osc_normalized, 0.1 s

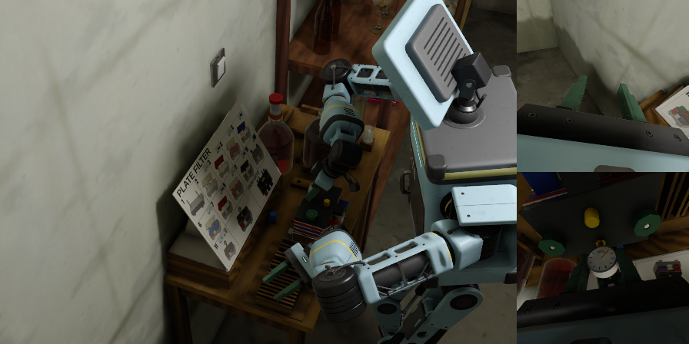R 340 -165 148, 40 -14 -90, 34 94 1, 42. L 448 220 189, 80 47 -38, 50 -86 0, 50. Base. Camera 447 1156 1544, 3 -71 -71, -100 -4 0

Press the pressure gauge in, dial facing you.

[0.000, 0.000, 0.031, 0.000, 0.000, 0.000, 0.41, 0.000, 0.000, 0.000, 0.000, 0.000, 0.000, 0.09, 0.000, 0.000, 0.000]
